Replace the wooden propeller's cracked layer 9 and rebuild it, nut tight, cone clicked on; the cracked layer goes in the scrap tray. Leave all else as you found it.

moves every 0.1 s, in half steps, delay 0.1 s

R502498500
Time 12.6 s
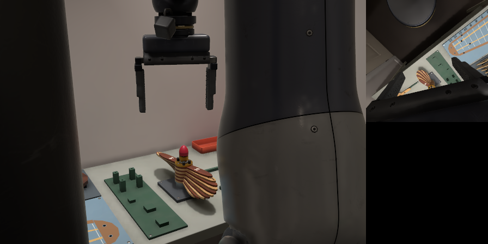C517 R498543402501600500401501488110e516462323

B502498501
B506493505
R502500500 B512485510
B518478515
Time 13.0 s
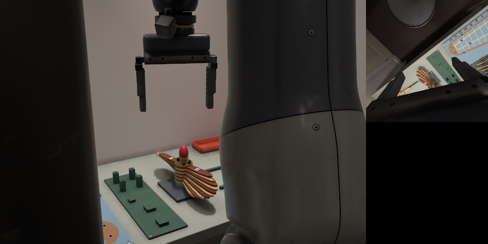C517 R498542404501600500401501487110e517462324

B524471519
B529465523
B533459527
B537454530
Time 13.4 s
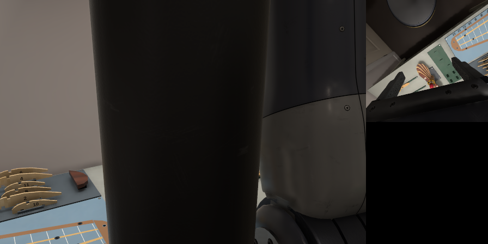C517 R503543415501600500402501481110e525462335

B540451532
B543449535
B544449535
B545447536
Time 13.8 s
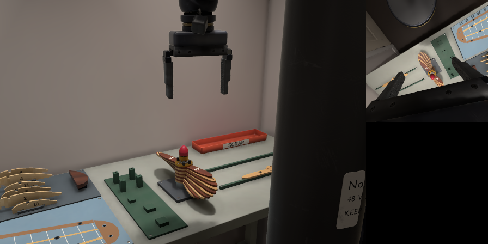C517 R509543433501600500404501471110e539462355

B544447535
B544448536
B541451533
B538455530
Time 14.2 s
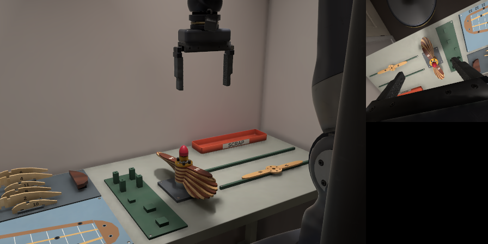C517 R513543453500600500408500461110e551462378

B535457529
B531462526
B526468521
B520476516
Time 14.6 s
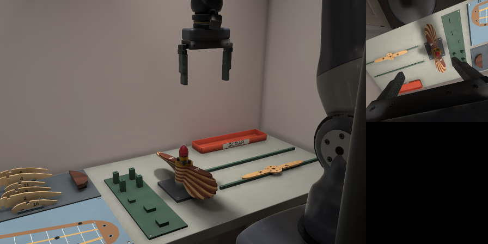C517 R515543468500600500411500453110e559462398

B514483512
B509489507
hold
hold
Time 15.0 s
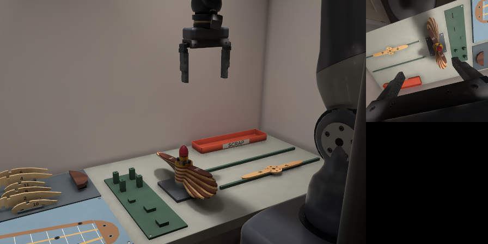C517 R515543475500600500413500451110e562462407

hold
hold
hold
R468524507500506500500
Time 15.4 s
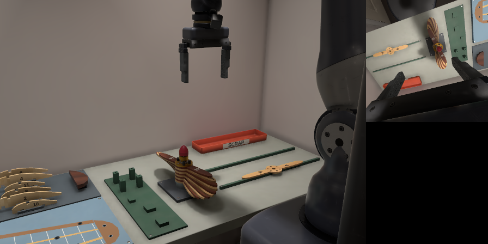C517 R515543474500600500413501451110e562462407

R436548511499512502500
R424556513499514502500
R438546511500512500500
R465528505500508500500
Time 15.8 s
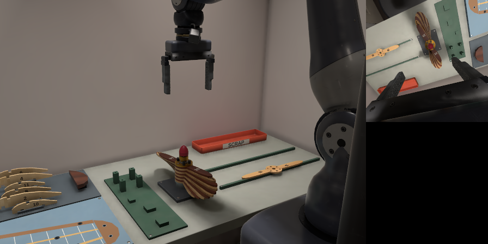C517 R503552476500600500409500458110e555465414

hold
hold
R503498499
hold
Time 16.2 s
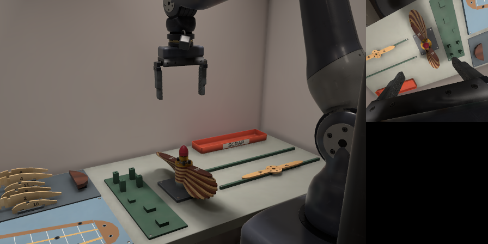C517 R499554477500600500408500460110e551466417

hold
R504498499
hold
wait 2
R503528490500512500460
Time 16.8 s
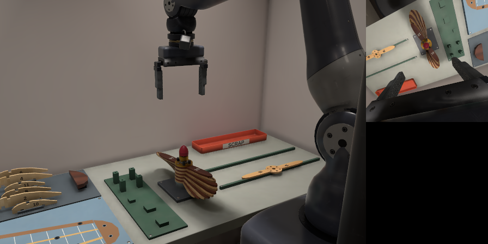C517 R500554477500600500408500460110e552466417

R505558485500526500460
R506568483500530500460
R506564483500530500460
R506562483500530500460
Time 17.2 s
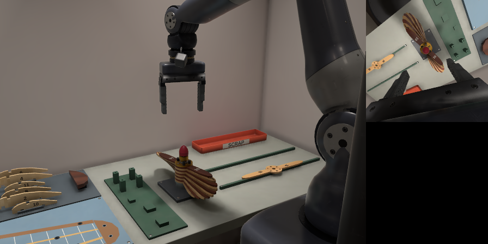C517 R500566474500600500403500477084e550467418

R505558485500530500463
R504554487500530500500
R506546489500526500500
R504528493500516500500
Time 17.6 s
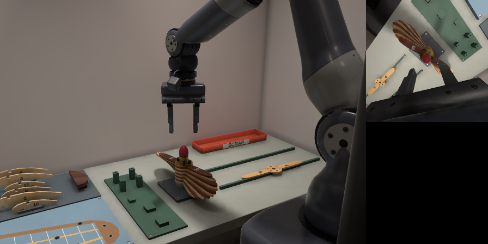C517 R501578471500600500400500499048e547469420

hold
hold
R503498499
R503502499
R502520501501500503500
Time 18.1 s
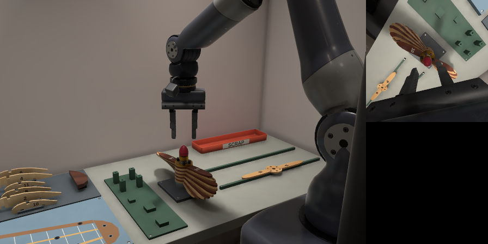C517 R501581470500600500400500504043e546470421

R501540503
R501544503
R502538501
R502530501
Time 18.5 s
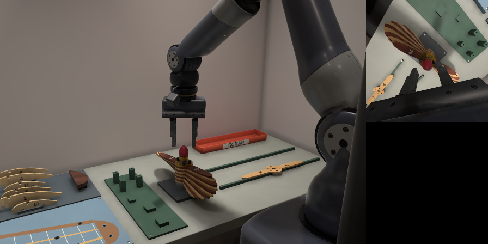C517 R501588471500600500400499504043e543472424

R502522501
R502512501
hold
hold
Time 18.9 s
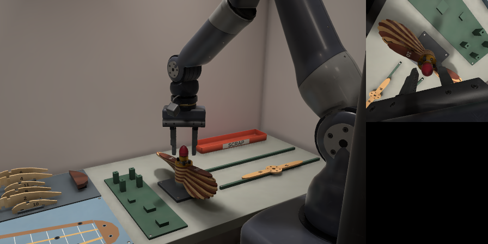C517 R501593471500600500400500504043e541474427

R500498500500500500475
hold
hold
hold
hold
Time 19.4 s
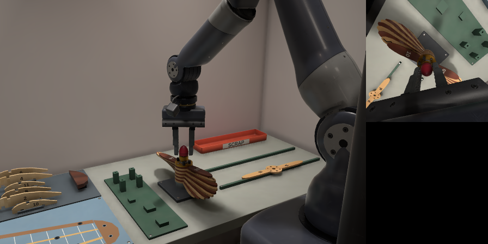C517 R501593471500600500400500504025e541474427

hold
hold
R503498499500500500490
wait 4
R503494499
R503490499
R503486499
R503480499
R503470499
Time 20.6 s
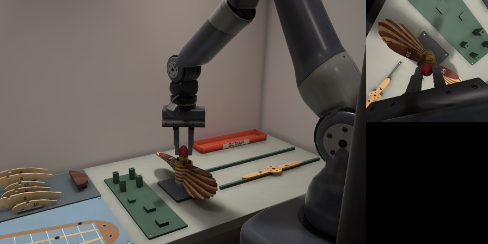C517 R501593471500600500400500504024e541474426

R503462499
R503470497
hold
hold
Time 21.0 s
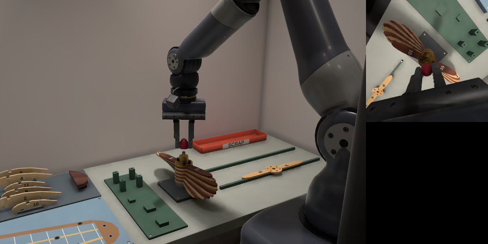C517 R501588471500600500400500504024e543472424

hold
R502500501
hold
R502500501
R502500501
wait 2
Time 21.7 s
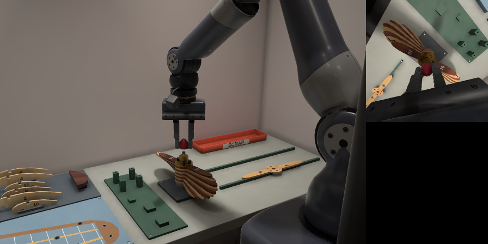C517 R501588471500600500400500504024e543472425

R485494489500514500500
R465488478500528500500
R451490470500532500500
R444496465500534500500
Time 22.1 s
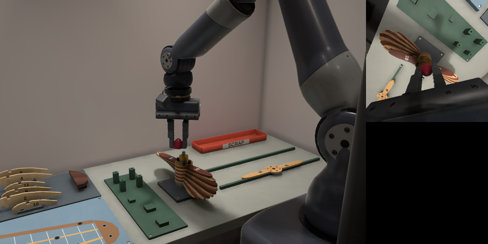C517 R496587468500600500402500517024e542472423

R444508465500534500500
R445518470499532502500
R452536472499534502500
R465550478499534502500
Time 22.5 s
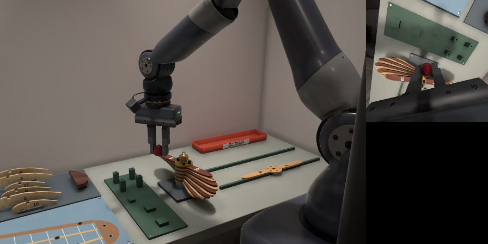C517 R483590461500600500409500541024e535475422

R476562484500534500500
R484566491500532500500
R491566495502532501500
R495564496501534503500
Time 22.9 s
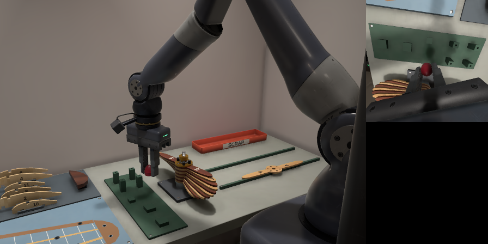C517 R478603458500600500422500562024e526481424

R499552497499532502500
R503540499500532500500
R502530501500526500500
R502524501500522500500
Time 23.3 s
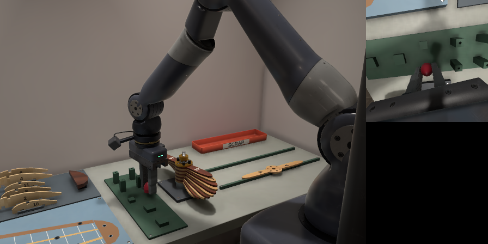C517 R478613458500600500437500578024e520488428

R502516501500518500500
R503512499500516500500
R503506499500510500500
hold
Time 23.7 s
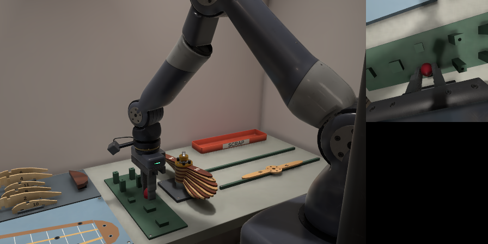C517 R478618458500600500450500587024e518490429

hold
R502498501500500500500
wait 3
R503498499500500500514
hold
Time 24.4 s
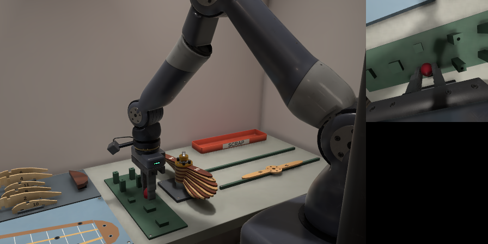C517 R477618458500600500451500587026e518490429

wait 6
R503498499
hold
hold
R503460499
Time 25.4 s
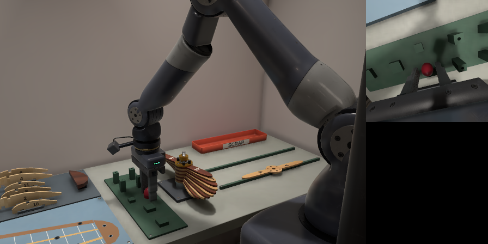C517 R478618458500600500451500587038e518490429

R503424499499502502497
R504412499499516502500
R510420503500530500500
R520422509500536500500
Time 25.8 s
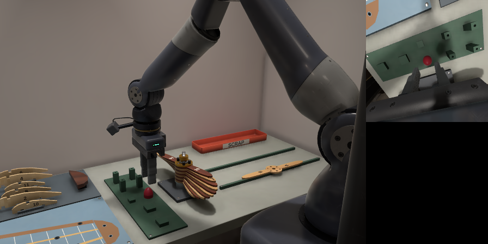C517 R478603458500600500458500591035e524483425

R532422517500538500500
R550438527500538500500
R564460535500538500500
R573482540500538500500
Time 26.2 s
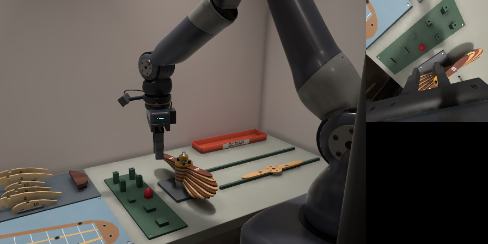C517 R484590461499600501482499598035e534475422

R577498542498538499500
R559516534500538500500
R539528523500536500500
R520522511501522498500
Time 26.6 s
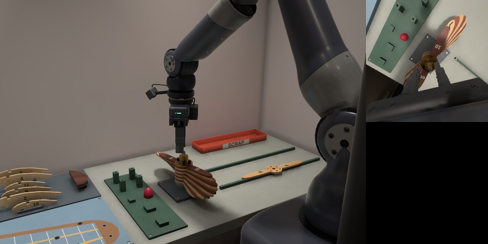C517 R500590470499600500514500599035e542472424

hold
hold
hold
R501508498500502500500
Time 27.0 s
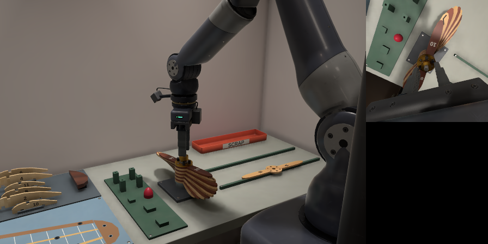C517 R501592471500600500520500598035e541473426

R501516498500506500500
R503518499500508500500
R503512499501508503500
R503506499499506502500
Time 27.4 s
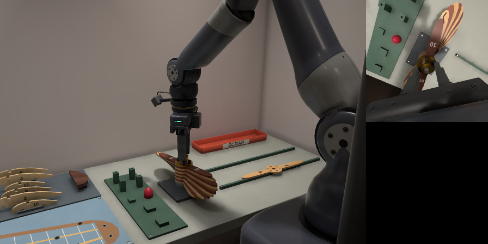C517 R501595471500600500524500597035e540474427

hold
hold
R501498498502500501483
hold
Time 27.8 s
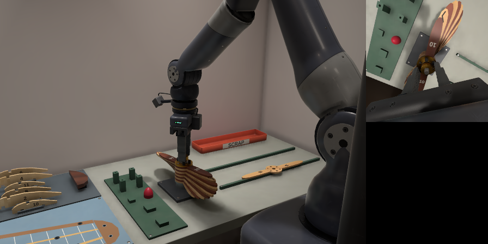C517 R501596471499600500526500596035e540475428

hold
R502500501
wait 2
R502500501500456500490
R502500501501414498500
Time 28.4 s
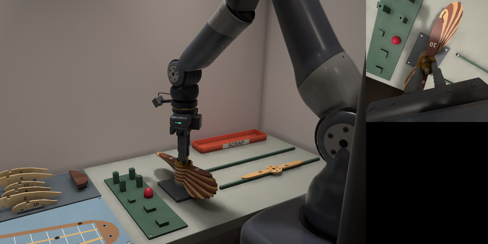C517 R501596470499600501526499596025e540475427

R502500501501394498500
R503500499500394500500
R503500499500394500500
R503500499502394501500
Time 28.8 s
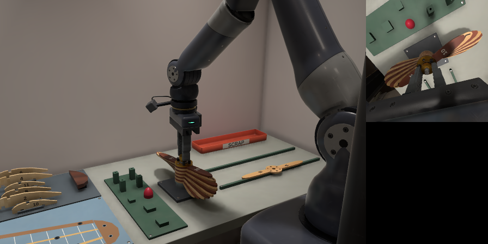C517 R501595471499600500458499591024e540475428

R503500499502394501500
R503500499502394501500
R503500499502394501500
R503500499502396501500
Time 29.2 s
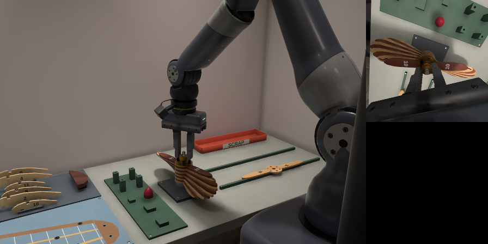C517 R501595471500600500406499534024e540475428

R503500499500396500500
R503500499500396500500
R503500499500394500500
R503500499500394500500
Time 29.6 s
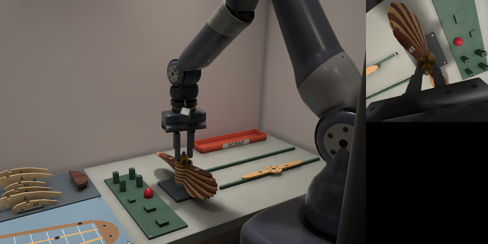C517 R501595471499600500409500458024e540475428

R503500499502394501500
R503500499502394501500
R504500499502394501500
R504500499503396499500
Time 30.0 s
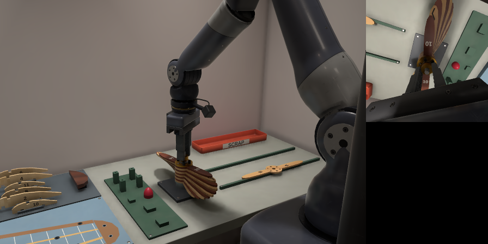C517 R501595470499600500465500406024e540475428

R504500499503394499500
R504500499503396499500
R504500499503394499500
R504500499503394499500
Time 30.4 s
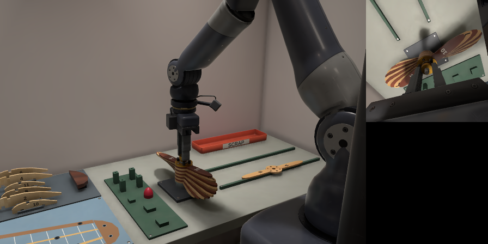C517 R501595470499600500540500409024e540475428

R504500501502394501500
R504500501502394501500
R502500501502396501500
R502500501502396501500
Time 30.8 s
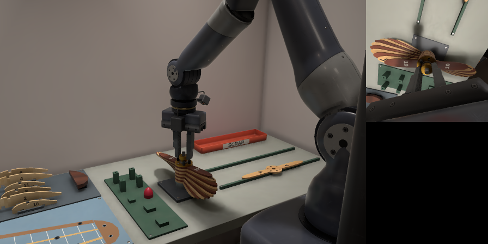C517 R501595470500600500593500465024e540475428

R502500501502394501500
R502500501502402501500
R502500501502436501500
hold
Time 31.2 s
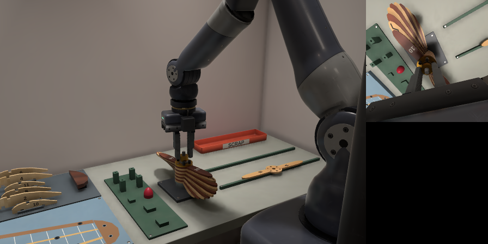C517 R501595470500600500592500538024e540475428

hold
hold
R502500501499500502510
hold
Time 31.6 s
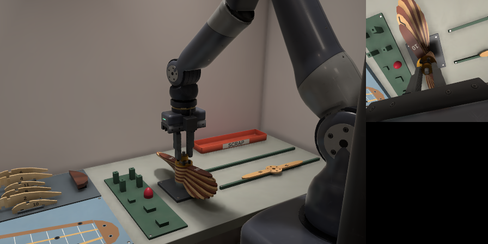C517 R501595470500600500588500548024e540475427

hold
hold
R503498499502526501500
R503498499500568500500
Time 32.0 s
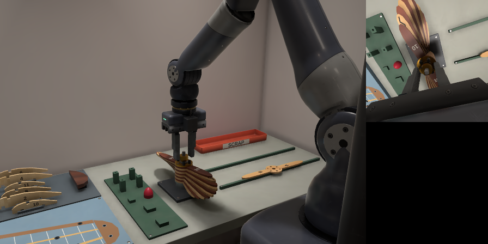C517 R501595471499600500589500546034e540475428

R502498501500600500500
R502498501500610500500
R501498498500612500500
R501500498500610500500
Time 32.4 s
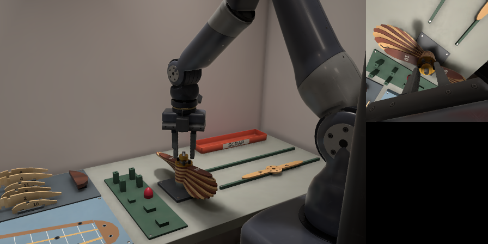C517 R501595471500600501599501486034e540475427

R502500501500612500500
R502498501499608502500
R502498501499610502500
R503500499497612501500
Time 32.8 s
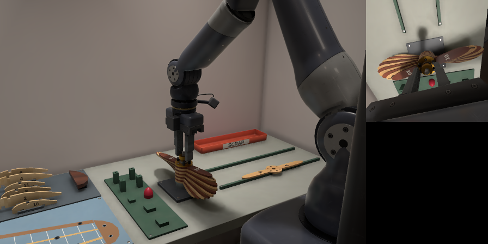C517 R501595471499600501549501413034e540474427

R501500498498610499500
R500498500500610500500
R502498501500610500500
R503498499500612500500
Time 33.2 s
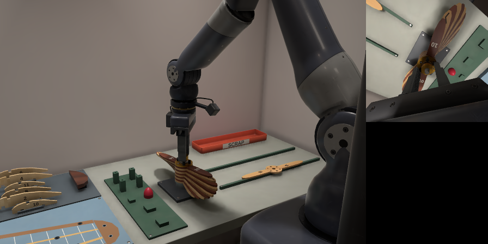C517 R501595471500600501468501405034e540475427

R503500499499608502500
R503500499499610502500
R502498501497612501500
R500498500498612499500
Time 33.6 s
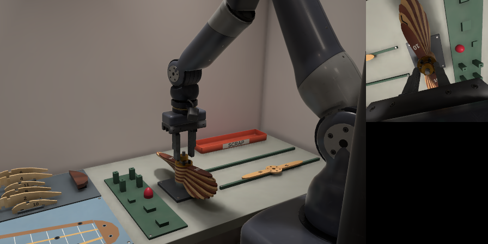C517 R501595470499600501409500458034e540475427

R503500499500610500500
R503500499500610500500
R503498499500610500500
R500498500500610500500
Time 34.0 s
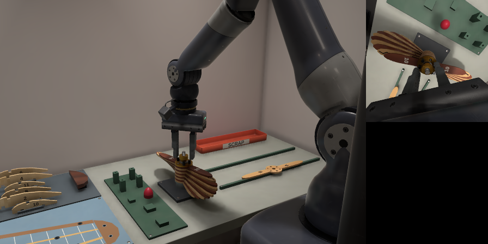C517 R501595470500600501408500539034e540475427

R500498500499608502500
R503500499499610502500
R503500499500612500500
R502498501500610500500
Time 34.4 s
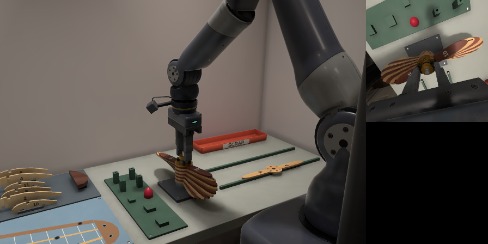C517 R501595470500600501465499594034e540475427

R502498501500610500500
R503498499499610502500
R501500498499586502500
R502498501500542500500
